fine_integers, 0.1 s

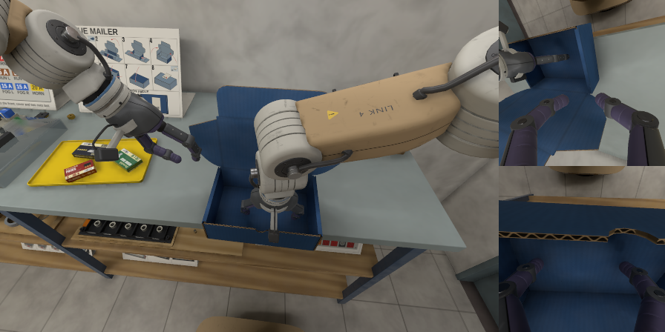R 382 -12 875, 26 0 -97, 1 100 0, 100, tips 0 -59 146, 0 58 147. L 395 171 1038, 18 -44 -88, 19 89 -41, 34, tips 0 26 146, 0 -25 147. Base. Head 6 47. Camera 103 11 1343, 68 7 -73, 11 -99 0
38158,-1213,87536,106,28831,43,9971,0,-5860,14610,0,5771,14674,39482,17122,103831,2139,28389,-6507,3413,0,2575,14584,0,-2498,14650,0,0,0,1054,8205

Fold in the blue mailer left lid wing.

38156,-1197,86319,108,28830,39,9988,0,-5928,14616,0,5765,14661,39859,18052,104979,-945,28437,-9168,3442,0,2516,14613,0,-2527,14658,3,9,-1,1071,8195
